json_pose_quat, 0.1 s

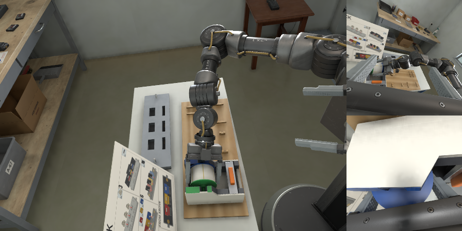R 540 -227 934, 42 59 -69, -89 42 -18, 90. L 348 -90 1288, 59 -75 -29, -68 -66 31, 110. Camera 704 133 1738, -19 -63 -75, -90 42 -13
{"right": {"position": [0.540, -0.227, 0.934], "rotation": [0.368, -0.520, 0.759, 0.135], "gripper": 0.090}, "left": {"position": [0.348, -0.090, 1.288], "rotation": [0.344, 0.771, -0.226, 0.486], "gripper": 0.110}}

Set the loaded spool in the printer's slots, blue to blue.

{"right": {"position": [0.534, -0.234, 0.942]}}
